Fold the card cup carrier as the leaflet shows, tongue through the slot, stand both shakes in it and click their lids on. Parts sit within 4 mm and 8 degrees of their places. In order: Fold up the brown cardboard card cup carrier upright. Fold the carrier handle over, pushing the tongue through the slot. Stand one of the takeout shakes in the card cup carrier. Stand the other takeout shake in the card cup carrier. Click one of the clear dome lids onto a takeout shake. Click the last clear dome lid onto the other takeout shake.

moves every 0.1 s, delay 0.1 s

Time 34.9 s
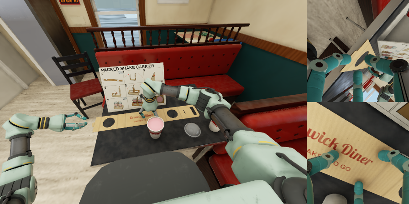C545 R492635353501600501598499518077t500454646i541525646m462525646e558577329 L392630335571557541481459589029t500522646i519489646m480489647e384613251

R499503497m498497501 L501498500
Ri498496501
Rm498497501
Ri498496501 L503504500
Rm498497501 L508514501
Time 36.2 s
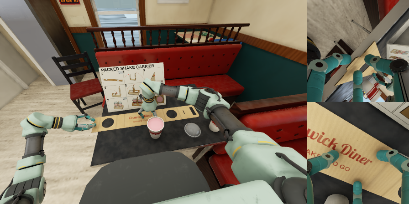C545 R491635353501600501598499518075t500454646i539522646m460522646e557576329 L402637338565566538485463591029t500522646i519489646m480489647e388617252

Ri498497501m498498501 L506497502488500521500e475469511
L504496502488500521500e476465515
L503495501488500521500e478462519
L503495501488500522500e481460523
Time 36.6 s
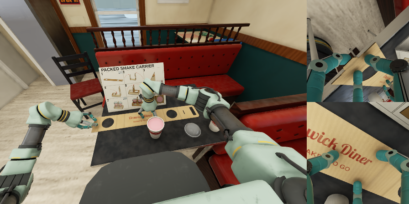C545 R491635353501600501598499518075t500454646i539522647m460522647e557576329 L403637339547584527493473596029t500522646i520489646m480489647e381608254

Ri499498500m499499500 L503495501488500522500e485459527
L503495502488500522500i499500500e490459531
L504495502487500522500e496459534
Ri499499500 L505496502487500522500e501459537
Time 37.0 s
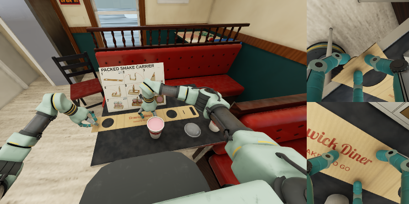C545 R491635353501600501598499518075t500454646i539522647m460522647e557576329 L403636339524596514498486599030t500522646i521488647m480489647e375595262

L507496501487500521500t500501501i498501499e506462537
L508497501488500520500i497501499e511465538
L509497501491500516500e513472533
L510497501494500511500i497501499e511481523
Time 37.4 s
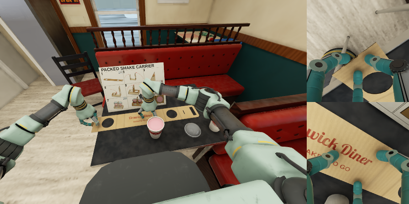C545 R491635353501600501598499518075t500454646i539522646m460523646e558576329 L405635339501600500500500600030t500522647i521488647m480489647e375582273

Rm499499501 L509498501498500504500e506491511
L509499500502500497500i496502499e501499502
L508499500505500492500i496502498e496505493
Ri499499501 L507500499506500488500
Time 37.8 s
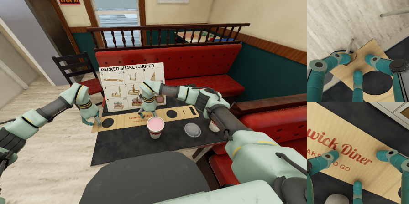C545 R491635353501600501598499518075t500454646i539522646m460523647e557576329 L407635340497600498499502600031t500523647i522488647m480489647e377578278

L505500499506500488500
L504501499505500490500i495501499
L502497500i496500499
Ri500499500 L502489500502500497500i498500500
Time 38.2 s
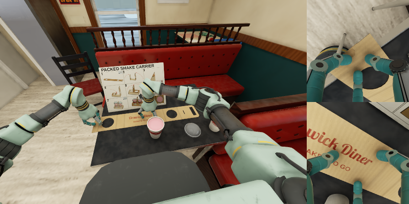C545 R491635353501600501598499518075t500454646i539522647m461523647e558576329 L409635340509600505499495600028t500523647i518490646m480489647e375581273

L501481500
Rm499499500 L501475499i501500501
L501478499i503499501
L501485499
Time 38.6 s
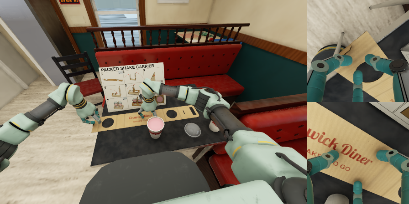C545 R491635353501600501598499518075t500454646i539522647m461523647e557576329 L409630340510599506499494600028t500523647i517490646m480489647e374579273

hold
Ri499500500
hold
hold
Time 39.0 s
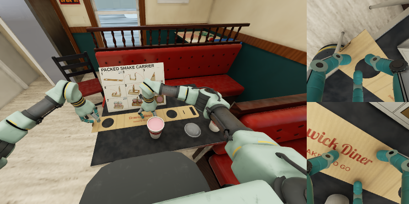C545 R491635353501600501598499518075t500454646i539522646m461523646e558576329 L409627340510599506499494600029t500523647i519489646m480489647e373577273

hold
R501503498499500502500i500500501 L498499498503501499500
R501502498499500503500 L496500495507503497500
R502501498499500506500m499499501 L492501492512506494500
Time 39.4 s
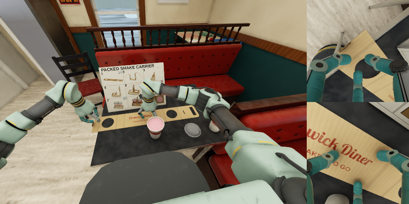C545 R491635353500600500598499518075t500454646i539523646m460523646e558576329 L409627340511599506499494600029t500523647i519489647m480489647e373577273

R502500498499500507500 L489502489516508492500
R503499498498500508500 L487502488519509491500
R503499498498500509500 L487502488520509491500
R503499498498500509500 L487502488521509491500
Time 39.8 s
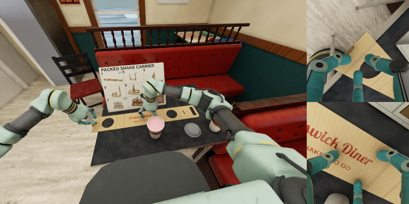C545 R492635353493600499598507518075t500454646i539523647m461523647e561578328 L405628337521595523507475597029t500523647i519489647m480489647e367581261

R503500499498500509500 L487502488520509491500
R503500499498500509500 L487503488520509491500
R503500499498500509500 L488503488520509490500
R503500499498500509500 L489504488520509490500
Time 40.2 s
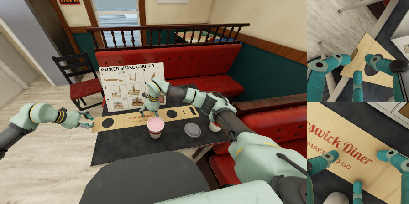C545 R492634353484599498597516518075t500454646i540523647m461522647e566581326 L401629334533585541513453587029t500523647i519489647m480489647e362585244

R503500499498500509500m499500500 L490504489521509490500
R503500499498500509500 L491505490521509491500
R503500499498500509500i500500499 L491506490521509491500
R503500499498500509500e509514492 L493507490520509491500
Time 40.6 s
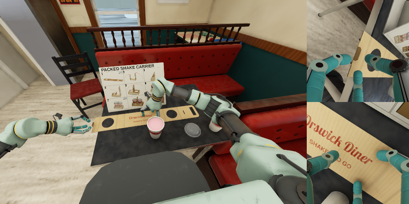C545 R492633353476597496595524518075t500454646i539523647m460522647e570583325 L399631331545572553515435575029t500523647i519489647m480489647e360586230

R503500499498500509500 L493507490520509491500
R503500499498500508500m499501500 L495508491520509491500
R503500499499500508500 L496508491520509490500
R503500499499500509500i500500501 L498509491520509490500
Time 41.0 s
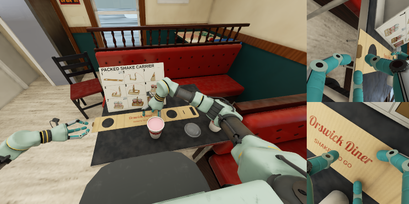C545 R493633353466594494592534517075t500454646i540522646m461522647e573587322 L396633328559551563514417554029t500523647i519489647m480489647e362592222

R503500499499500509500 L499509491521509490500
R503500499499500509500m499501500 L500510492521509491500
R503500499498500509500i500501501 L501510492521509491500
R503500499498500509500 L501510493521510491500
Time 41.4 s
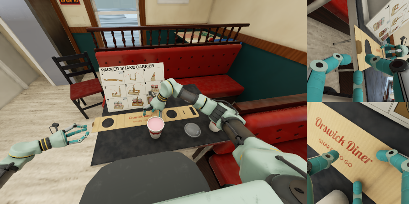C545 R494633354458590493589543517075t500454646i539522647m460522646e577590320 L396636326570529565509406533029t500523647i519489647m480489647e369603220

R503500499498500509500m499502500 L503510493521510491500
R502500499498500508500 L505510495521509491500
R502500499498500508500 L509509498519508492500
R503500499498500508500 L513506503514506494500
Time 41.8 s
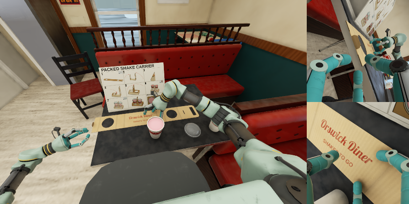C545 R494632354450586491584551516075t500454646i539522647m460523646e580593318 L396639324579506561501400509029t500523647i519489647m480489647e376612225

R503500499498500509500i500502500 L517502508
R503500499498500509500 L519499511
R503500499498500509500i501502500 L519498512501501500500
R503500498499500507500m500501500 L517498510
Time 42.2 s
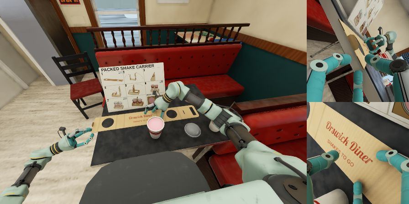C545 R494632354442581490579559514075t500454646i539522647m460523646e582595315 L401640326581497558497400500029t500523647i519489647m480489647e380616231

R502500498499500506500m500501501 L513498508
L508498504
Rm500501501 L505498502
hold
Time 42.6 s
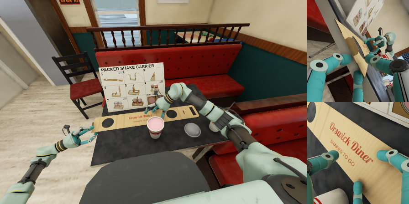C545 R495632353437577489576564514075t500454646i540523647m461523647e584597313 L405640329582497558497400499029t500523647i519489647m480489647e382617233

hold
hold
Lt500495500i497502500m504502500
Lt500494500i496503500m505503500
L500498499t500494499
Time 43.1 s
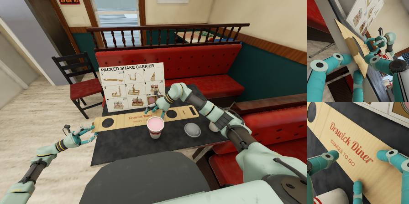C545 R495632353437577489576564514075t500454646i540523647m461523647e584598313 L406640329582497558497400500026t500521647i518489647m482489647e382618233

Lt500494500i496503500m505503500
Ri500502500 Lt500494500i496502500m505503500
L501498499t500495500i496502500m505503500
Lt500494500i495502500m505503500
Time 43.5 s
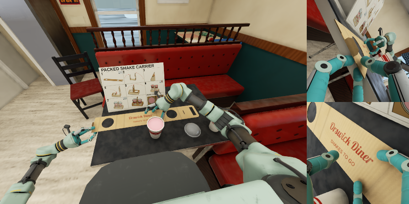C545 R495632353437577489576564514075t500454646i540523647m461523647e584598313 L405640329582497558497400500013t500513647i514492647m487493647e382617233

Lt500494500i495503500m505503500
Lt500494500i495503500m505503500
Lt500500499i495503500m506503499
Lt500491495i491506494m510507493
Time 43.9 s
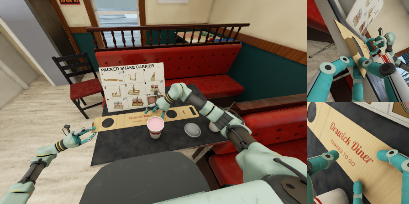C545 R495632353437577489576564514075t500454646i540523646m461523647e584598313 L405640329582497558497400500005t500509648i509494647m491494648e382617233

Lt500476485i475516479m526516478
Lt500464473i464522461m536522460
Lt500463469i462522456m537523456
Ri499502501 Lm538523455
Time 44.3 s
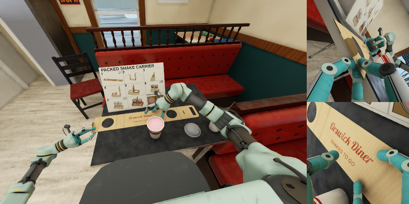C545 R495632353437577489575564514075t500454646i540523646m461523647e583598313 L406640329582497558497400500000t500507646i505496645m496496645e382618233

Lt500465470
Lt500465471
L500498499
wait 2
L499498499
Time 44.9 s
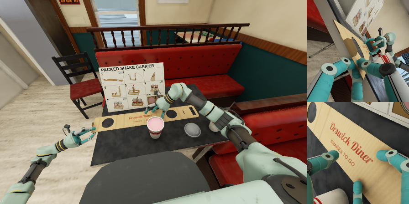C545 R495632354437577489575564514075t500454646i539522647m460522647e584598313 L406640329582497558497400500000t500506646i505495645m496495645e382617233

Ri500503500
Rm500502500 L500498499
R501501499
hold
Rm500502499
hold
L500494499500500502500
Ri500504499m500502500 L501486499499500505500
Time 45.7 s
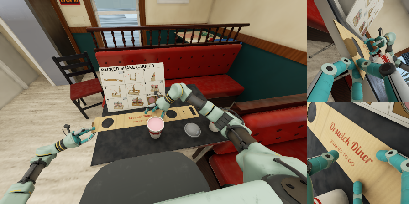C545 R495632354437577489575564514075t500454646i539522647m461523646e584598313 L406640329582497558497400500000t500506646i505495645m496495645e382617233

L502476500498500511500
Ri501504500 L504465500497500516500
R501500499m500502501 L507457500497500520500
L511453500497500522500e472468487
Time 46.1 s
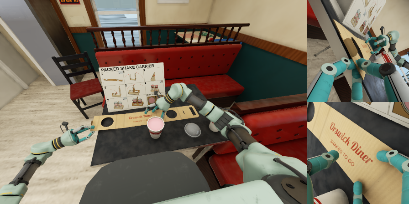C545 R495632353437577489575564514075t500454646i539523646m461523646e584598313 L406634329582507558507400502000t500506646i505495645m496495645e378614229

L515453501497500523500
Rm499502501 L519455502496500524500
L523456503496500523500
L528457504496500522500
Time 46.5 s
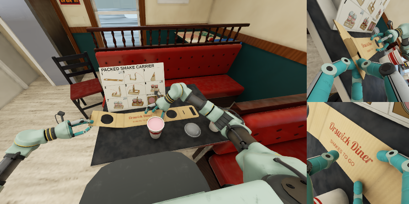C545 R495632354437577489575564514075t500454646i539523646m461523646e584598313 L410620330577530557532406506000t500506646i505495645m496495645e368602226

L533458505497500520500
L539460505497500518500
L545464506498500516500
Ri502502501 L550468507497500516500
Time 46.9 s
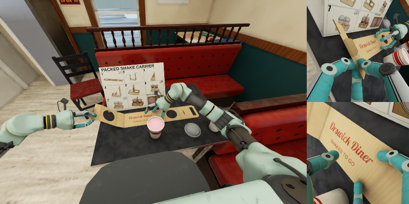C545 R495632354437577489576564514075t500454646i539523646m461523647e584598313 L418609332568548555552415509000t500506646i505495645m496495645e362589232

Rm499501500 L554474508497500516500
L556480509497499516500
L556486509498499516500
L557493510498500515500
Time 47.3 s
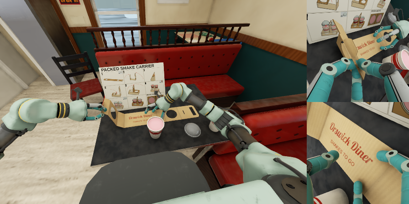C545 R495632354437577489576564514075t500454646i539523647m461523647e584598313 L435599334557563553568428513000t500506646i505495645m496495645e364585249

L557500509498500515500
L557508509498500515500
L554516509498500515500e545497560
L551523508498500515500
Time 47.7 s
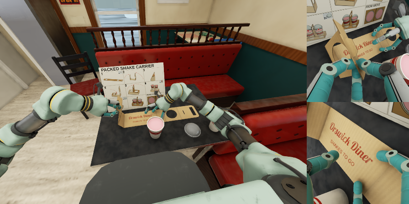C545 R495632354437577489576564514075t500454646i539523647m461523647e584598313 L453599338545573551580441515000t500506646i505495645m496495645e374583271

Ri503503500 L546530507498500515500
L542537506498500514500
L535543505498500513500e537497531
Ri503503501 L527548504498500512500e529492525
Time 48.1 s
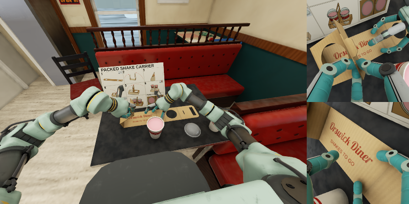C545 R495632353437577489575564514075t500454646i539523646m461523646e583598313 L468608340532581549588456516000t500506646i505495645m496495645e388583287

L518546502498500511500e521488520
Rm498502501 L509540500499500508500e515492513
L503523499
L498502498501500497500
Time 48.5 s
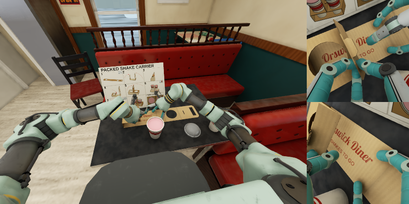C545 R495632353437577489575564514075t500454646i539523647m461523647e583598313 L476624342521586547593468517000t500506646i505495645m496495645e396580294

L493479498502500490500
Ri503503500 L485461496503500483500
L477452495504501479500
L467449493504501476500
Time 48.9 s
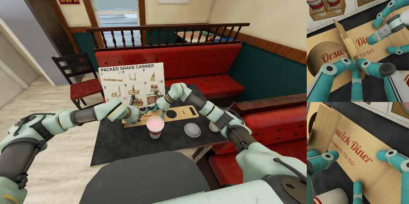C545 R495632353437577489575564514075t500454646i539522647m461522647e583598312 L474621341527583548591461517000t500506646i505495645m496495645e392579291

Ri503503500m498502500 L458454492504500476500
L450459490504500476500
L445468490504500477500e452508430
L441476489504500477500e458508426
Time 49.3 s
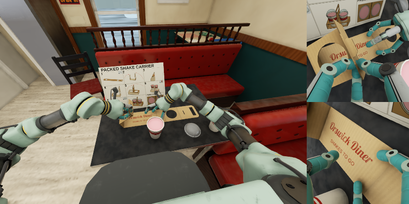C545 R495632353437577489575564514075t500454646i540523647m461523647e583598313 L463606339547572551577438514000t500506646i505495645m496495645e376580275

L443485489504500479500
L451492491504500483500
L465496494503500488500
L481498497
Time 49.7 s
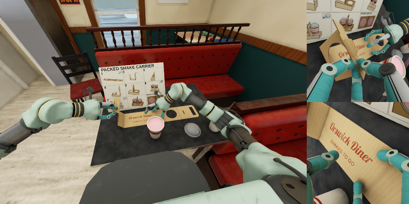C545 R495632353437577489575564514076t500454646i540523647m460523647e584598313 L445599336563556554561421511000t500506646i505495645m496495645e364581252

hold
hold
hold
hold
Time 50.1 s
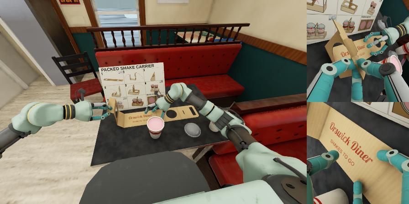C545 R495632354437577489575564514076t500454646i540523646m460523647e584598313 L440599335566552555556418510000t500506646i505495645m496495645e361581247

Ri502503501m499502500 L502500497t500480488i478514482m523515481
L504501495t500501500i499500500m501500500
L505502493t500501500i501499500m499499500
L506503492t500502500i502499500m498499500
L505503491t500502499i502499499m497499499
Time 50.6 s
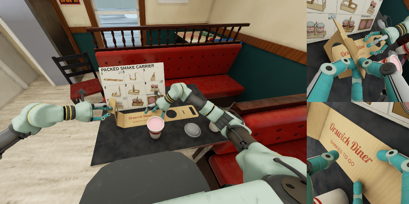C545 R495632353437577489575564514076t500454646i540522647m460523647e584598313 L441599334566552555556418510002t500509647i507494646m494494646e361581246

L505503491501500500500t500507499i506497500m493497500
Ri502504500 L505503491504502502500t500518499i514493500m485493500
Rm500502500 L505504492508505503500t500525500i521489501m478489501
L505505492511507504500i519490501m480490501
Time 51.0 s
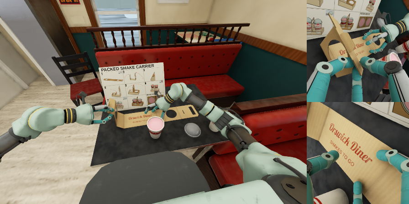C545 R495632353437577489575564514076t500454646i540522647m460523646e584598313 L442601332566551555556418509015t500516646i512491646m488491646e361582244

L505506491512508504500
L505505490512508505500i506497500m494497500
Ri501504500 L504506491512507505500
L504505492513507505500
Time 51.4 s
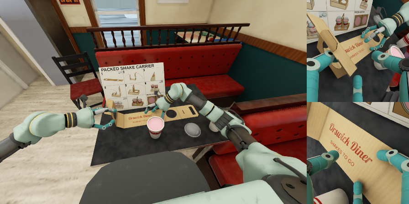C545 R495632353437577489575564514076t500454646i540522647m460523646e584598313 L444603329568548556560420494056t500536646i530482647m469482647e361583241

L503504493512507504500
L503503494512508504500
Rm500501501 L502503494512508505500
L502504495513508505500
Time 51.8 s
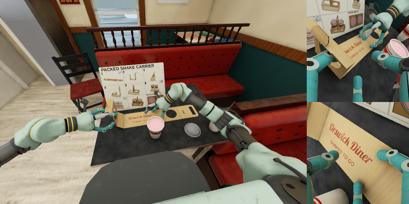C545 R495632353437577489575564514076t500454646i540523647m460523646e584598313 L445604327570543556563426478057t500536646i531481646m469481647e360583238

L502504495512507505500
Ri501504500 L502503497509505503500
Rm501502500
L501499499
